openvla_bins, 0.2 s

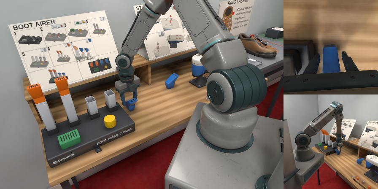R -61 31 944, 6 82 56, 82 -36 45, 56. Base. Camera 603, -5 -83 -56

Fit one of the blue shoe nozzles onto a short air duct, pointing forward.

128 136 133 128 128 128 130 128 128 128
